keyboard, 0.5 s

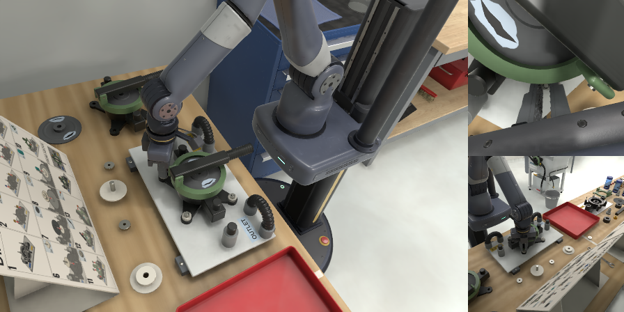R -86 706 574, 1 100 -1, -5 -1 -100, 12. Base. Camera 740, 10 74 67, 99 -13 0

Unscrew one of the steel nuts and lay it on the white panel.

> a1 q62 x4
